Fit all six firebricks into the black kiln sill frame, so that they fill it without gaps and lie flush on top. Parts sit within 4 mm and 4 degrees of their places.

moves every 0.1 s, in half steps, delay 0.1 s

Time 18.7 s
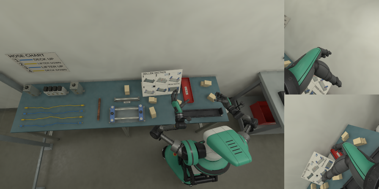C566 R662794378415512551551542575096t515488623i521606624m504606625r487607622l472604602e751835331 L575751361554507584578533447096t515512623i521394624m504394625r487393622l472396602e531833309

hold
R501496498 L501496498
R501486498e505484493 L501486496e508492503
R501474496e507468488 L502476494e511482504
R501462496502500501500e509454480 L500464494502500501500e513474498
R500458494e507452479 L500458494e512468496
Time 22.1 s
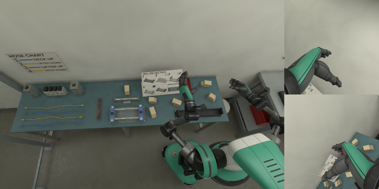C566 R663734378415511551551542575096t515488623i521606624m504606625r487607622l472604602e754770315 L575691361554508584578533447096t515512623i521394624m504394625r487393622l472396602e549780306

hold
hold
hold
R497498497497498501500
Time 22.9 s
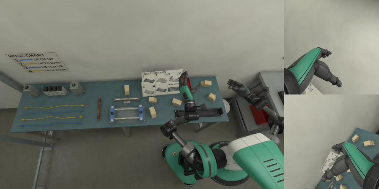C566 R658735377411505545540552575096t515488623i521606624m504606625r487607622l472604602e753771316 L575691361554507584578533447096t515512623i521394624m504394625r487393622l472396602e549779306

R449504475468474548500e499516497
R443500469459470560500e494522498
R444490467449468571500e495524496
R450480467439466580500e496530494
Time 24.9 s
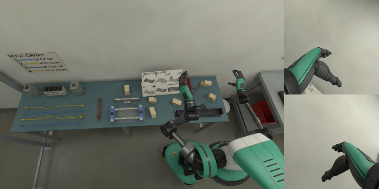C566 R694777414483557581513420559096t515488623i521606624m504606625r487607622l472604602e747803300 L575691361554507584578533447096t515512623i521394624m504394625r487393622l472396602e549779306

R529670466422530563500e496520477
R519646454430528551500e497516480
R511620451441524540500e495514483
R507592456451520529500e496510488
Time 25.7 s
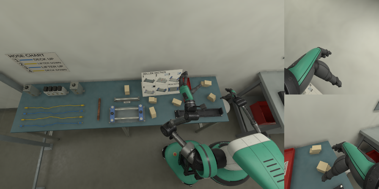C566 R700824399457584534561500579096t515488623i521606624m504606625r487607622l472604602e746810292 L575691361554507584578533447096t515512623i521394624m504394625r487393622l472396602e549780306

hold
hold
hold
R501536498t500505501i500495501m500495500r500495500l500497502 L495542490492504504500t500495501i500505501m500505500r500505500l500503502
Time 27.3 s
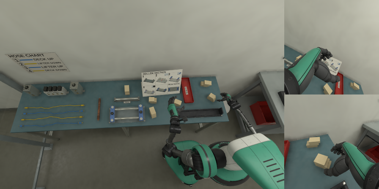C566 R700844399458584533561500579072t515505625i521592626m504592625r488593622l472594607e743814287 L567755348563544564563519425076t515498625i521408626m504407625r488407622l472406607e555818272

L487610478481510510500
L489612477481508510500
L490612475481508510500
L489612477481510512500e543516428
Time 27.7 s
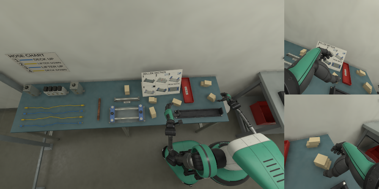C566 R700844399458584533561500579076t515502625i521592625m504592625r488593622l472594607e743814287 L565778343563556554557514419076t515499625i521408626m504407625r488407622l472406607e563825256

L487612476481510512500e539510433
L487612478483508513500
L487612478483508513500
L489612477483510513500
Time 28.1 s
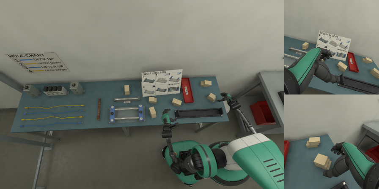C566 R700844399458584533561500579076t515502625i521592625m504592625r488593622l472594607e743814287 L562801338561567543551508414076t515499625i521408626m504407625r488407622l472406607e572828241

L489612477483510513500e500482430
L489612477484508514500e493478431
L489604479484508514500e497482448
L493570485e504492476
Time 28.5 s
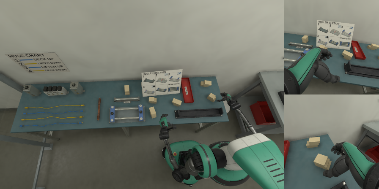C566 R700844399458584533561500579076t515502625i521592625m504592625r488593622l472594607e743814287 L560824333557576530545502411076t515499625i521408626m504407625r488407622l472406607e573825228

L498528495494502504500e503498492
L500506500
hold
hold
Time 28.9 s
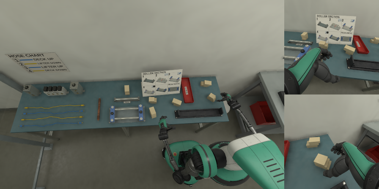C566 R700844399458584533561500579076t515502625i521592625m504592625r488593622l472594607e743814287 L559830332555579526543500410076t515499625i521408626m504407625r488407622l472406607e574824225

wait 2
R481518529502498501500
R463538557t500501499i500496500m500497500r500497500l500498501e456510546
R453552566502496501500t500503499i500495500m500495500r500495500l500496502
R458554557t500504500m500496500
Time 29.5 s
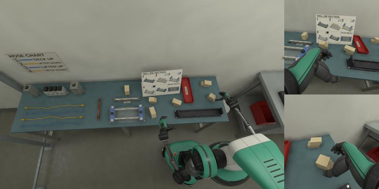C566 R697847404457584533561499580075t515502625i521591625m504591625r488592622l472594608e739815291 L559830331555579527543500410076t515499625i521408626m504407625r488407622l472406607e574824225

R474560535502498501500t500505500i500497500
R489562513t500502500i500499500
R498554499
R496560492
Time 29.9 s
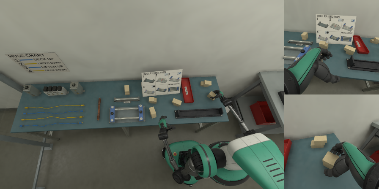C566 R692857413456583535559498580064t515507624i521587625m505586624r488590621l472590609e730817297 L559830332555579526543500410076t515499625i521408626m504407625r488407622l472406607e573824225

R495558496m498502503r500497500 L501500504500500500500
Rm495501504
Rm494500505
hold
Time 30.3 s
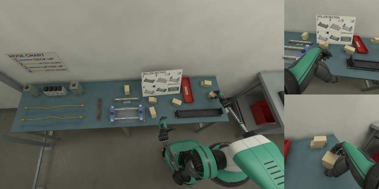C566 R692858413458582539560493580065t515506624i521587625m508586621r488589621l472590609e729818296 L559830330555579527543500410076t515499625i521408626m504407625r488407622l472406607e574824225

Rm493501506r500497500
R495538496483500507500t500496500i500505500m493505506r500502500l500503499
R495512496475500510500m492507506 L501502509
R498506510474506512500t500501500i500499500m492504507r500497500l500499500
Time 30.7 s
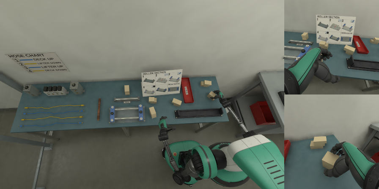C566 R692858413458582538560493580066t515505624i521588625m507586622r487589621l472591609e729818297 L559830330555579527543500410076t515499625i521408626m504407625r488407622l472406607e574824225

R506514530482516508500m493503505
R506542530488520504500m495504504r500494500
R498576512e469504516
R489594496m497500501e478508503
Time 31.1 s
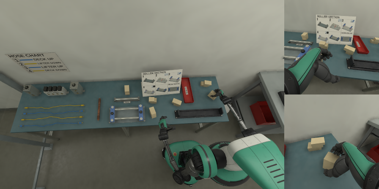C566 R694860417459585535568502573069t516506624i521587625m500593629r487588621l472590609e724817302 L559830331555579527543500410076t515499625i521408626m504407625r488407622l472406607e574824225

R496564499499500504500m500497498r501500500e487504502
R500552494t497513501i500494501m504513497r500506500l500503499
R502544494i499491501
Rt498510500m503509498r500502501l501501500
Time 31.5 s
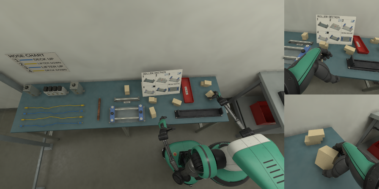C566 R692871416458584533568505573070t517506624i521587625m500593628r488587621l472590609e722818302 L559830331555579527543500410076t515499625i521408626m504407625r488407622l472406607e574824225

Rt499508500i500495500m502500499
Rt500508499i500495499m501497499l500498501
Rt499491500i500505500m501486500l500498501
Rt499488500m500486500r498503501
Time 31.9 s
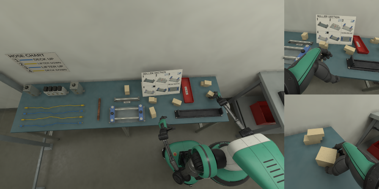C566 R693871417459584534568504573059t515516625i521580625m504601626r489586621l473591608e722818302 L559830331555579527543500410076t515499625i521408626m504407625r488407622l472406607e574824225

R499506502t500488500i500507500m500491500r498504501
R499484502504500501500t500493500i500506500m500501500r498508501l500503499
R501456503509500499500i500504500r498510500
R504420506r499505500
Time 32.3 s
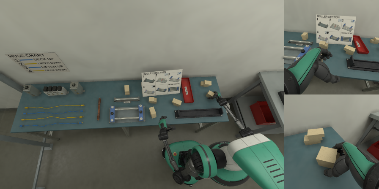C566 R692870417459584535568503573070t515504625i521589626m504589626r487589622l472591609e722818302 L559830331555579527543500410076t515499625i521408626m504407625r488407622l472406607e574824225

R504404508t500502500i500498500m500497500r500498500l500498501
R491428512502490501500t500503500i500496500r501495500l500497501
R476474513500480500500t500503500
R480530510500482500500i500499500m500499499r501497500
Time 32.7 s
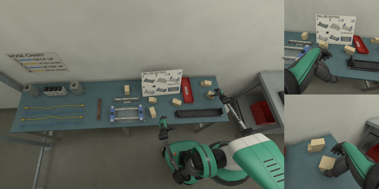C566 R692854418458583537567500575070t515503625i521589626m504588626r487591622l472591609e726817302 L559830331555579527543500410076t515499625i521408626m504407625r488407622l472406607e574824225

R490560505t501514500i500494500m500496499r500498500
R498568499t500499500i500501500m500499500
R499552497t501510500i500494500m500497500
R501528498500500500500t500495499i500503499m500502500
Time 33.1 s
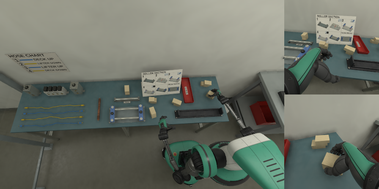C566 R689865420456583533560500580061t515510625i521586626m504586625r487588622l472590609e723817303 L559830332555579527543500410076t515499625i521408626m504407625r488407622l472406607e574824225

Ri500502500
hold
Ri500501500
hold
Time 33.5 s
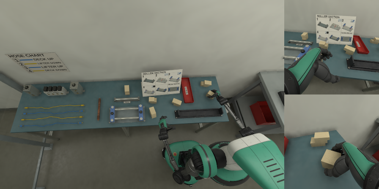C566 R689867419456583533560500580066t515507624i521587626m504587625r487588622l472590609e722817303 L559830331555579527543500410076t515499625i521408626m504407625r488407622l472406607e574824225

Rt500507500i500495500m500494500r500495500l500494500
Rt500513500i500490500m500489500r500489500l500488500
Rt500513500i500488500m500488500r500488500l500488500
Rt500503500i500499500m500499500r500494500l500496500
Rt501511498i500496499m500498499r500497500l500499500
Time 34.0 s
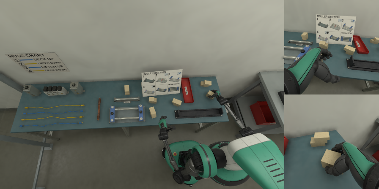C566 R689867419456583533560500580047t515516624i521578625m504578625r487579622l472578609e722817303 L559830331555579527543500410076t515499625i521408626m504407625r488407622l472406607e574824225

Rt502524495i500490498m500496498r500497499
Rt502530492i500485497m500492498r500495499
Rt501528493
Rt501530492i499483497m500490498l500497500
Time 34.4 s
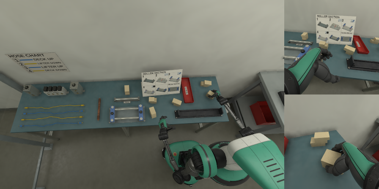C566 R689867419456583533560500580045t516518624i521578625m504578625r487578622l472578609e722817303 L559830331555579527543500410076t515499625i521408626m504407625r488407622l472406607e574824225

hold
Rr501495499l500498500
Rr501495499
hold
R500494500
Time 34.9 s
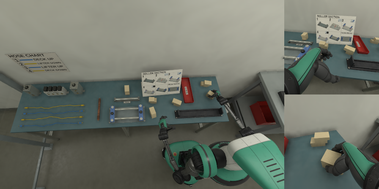C566 R689867419456583533560500580044t516518624i520577625m504577625r487577621l472576609e722817303 L559830332555579527543500410076t515499625i521408626m504407625r488407622l472406607e574824225

R500470500e516494504
R500440500e524488504
R501410503
R504394499500496500500
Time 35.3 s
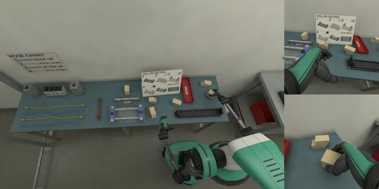C566 R689860419456583533561500580044t516518624i520577625m504577625r487577621l472576609e725816303 L559830332555579527543500410076t515499625i521408626m504407625r488407622l472406607e574824225

R514404490499486502500
R525426477499474502500
R533458467500466500500
R536480464500460500500t500531491l501498500
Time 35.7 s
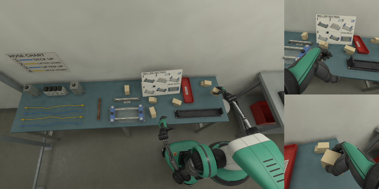C566 R692842416452583528551500586044t516518624i520577625m504577625r487577621l472576609e733812303 L559830332555579527543500410076t515499625i521408626m504407625r488407622l472406607e574824225

R537494462499458502500
R538496465499458502500
R536496464499460502500
R537494462499460502500
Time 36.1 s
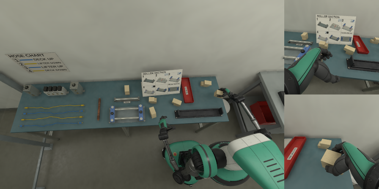C566 R699841408446583513525500597044t516518624i520577625m504577625r487577621l473576609e746806298 L559830331555579527543500410076t515499625i521408626m504407625r488407622l472406607e574824225

R537494462501460503500
R537494462502458501500
R536494464502458501500
R534494464499458502500
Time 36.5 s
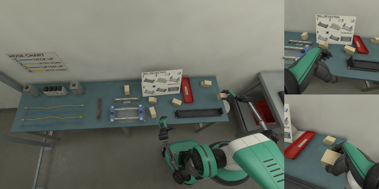C566 R705840400444583498496500600044t516518624i520577625m504577625r487577621l473576609e753801295 L559830331555579527543500410076t515499625i521408626m504407625r488407622l472406607e574824225

R533494463499460502500
R533494463499460502500
R533492463502460501500
R532492465502458501500t499531491i501483497l500499500
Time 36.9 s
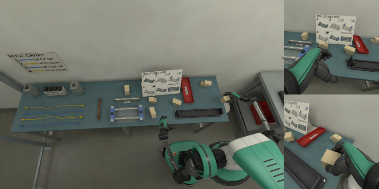C566 R712839392447583482469500595044t516518624i520577625m504577625r487577621l473576609e755799295 L559830332555579527543500410076t515499625i521408626m504407625r488407622l472406607e574824225

R532494465500458500500
R530494464499460502500
R531494462499460502500
R531494462500460500500
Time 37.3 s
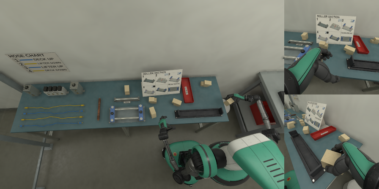C566 R718838384453583469443499582044t515518624i522577625m504577625r488577621l472576609e755797297 L559830332555579527543500410076t515499625i521408626m504407625r488407622l472406607e574824225

R531494462500458500500
R531494462500458500500
R529494461498460499500
R529494461498460499500
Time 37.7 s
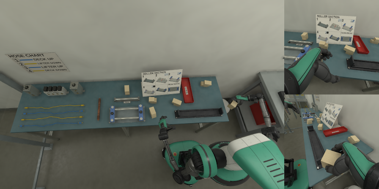C566 R725838376464583457422498563044t515518624i522577625m504577625r488577621l472576609e754795301 L559830332555579527543500410076t515499625i521408626m504407625r488407622l472406607e574824225

R529494461500458500500
R529494461500458500500
R529494461500460500500
R529494461500460500500
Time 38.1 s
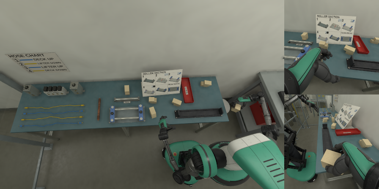C566 R731837367477583449408498538044t515518624i522577625m504577625r488577621l472576609e753793304 L559830332555579527543500410076t515499625i521408626m504407625r488407622l472406607e574824225

R529494461500460500500e505482508
R529494461500460500500e511476506
R529494460501460498500e516474504
R529494460500458500500e515470499
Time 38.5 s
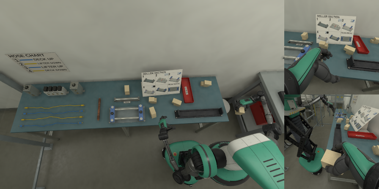C566 R738836359492583445401498511044t515518624i522577625m504577625r488577621l472576609e754790306 L559830332555579527543500410076t515499625i521408626m504407625r488407622l472406607e574824225

R529492460500460500500e520466499
R529492461500460500500e520464497
R529492460500460500500e524458494
R529494460500460500500e522456493
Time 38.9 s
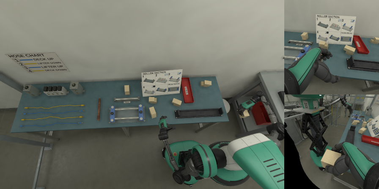C566 R744835351509583446402499482044t515518624i522577625m504577625r488577621l472576609e758783305 L559830332555579527543500410076t515499625i521408626m504407625r488407622l472406607e574824225

R532494458500462500500e521458489
R529494460500460500500i499484497m501492499e519460490
R529494460500460500500e519464483
R528492459500460500500e519466483
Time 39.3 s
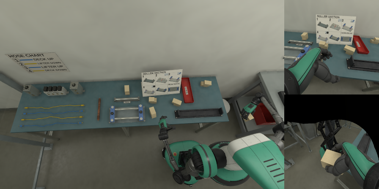C566 R751835343524583450411499455044t515518624i521577625m504577625r488577621l472576609e762775303 L559830332555579527543500410076t515499625i521408626m504407625r488407622l472406607e574824225

R529492460500460500500e518468479
R530492458500460500500e518474473
R530494458499460502500e518474473
R530494458499460502500e518476468
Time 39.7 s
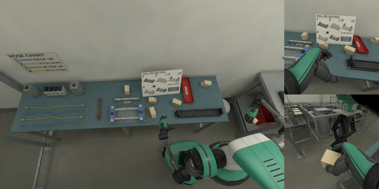C566 R757833334536584459427499432044t515518624i521577625m504577625r488577621l472576609e766768299 L559830332555579527543500410076t515499625i521408626m504407625r488407622l472406607e574824225

R529494460500460500500e518478468
R528492457500462500500
R528494457500462500500
R531492456500460500500
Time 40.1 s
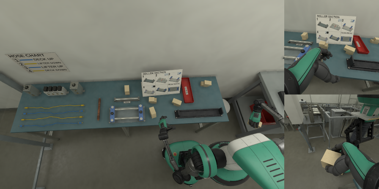C566 R764833325547584473451499413044t515518624i521577625m504577625r488577621l472576609e770763290 L559830332555579527543500410076t515499625i521408626m504407625r488407622l472406607e574824225

R531494456500460500500
R528496459499462502500
R518496474499476502500
hold
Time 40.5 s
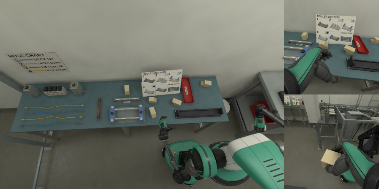C566 R770832318552584485474499404044t515518624i521577625m504577625r488577621l472576609e773761282 L559830331555579527543500410076t515499625i521408626m504407625r488407622l472406607e574824225

R500498500
hold
hold
B502502502
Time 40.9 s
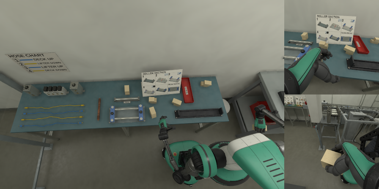C566 R770832318552584486475499403044t515518624i521577625m504577625r488577621l472576609e773761280 L559830332555579527543500410076t515499625i521408626m504407625r488407622l472406607e574824225

B508509510
B517519521
B526529532
B533538540
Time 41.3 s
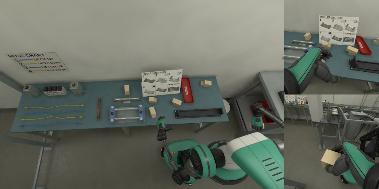C566 R764832325552585488479499402044t515518624i521577625m504577625r488577621l472576609e768761286 L552829331554579529547501412076t515499625i521408626m504407625r488407622l472406607e571824225

B538545548
B541549553
B542551555
B542550553
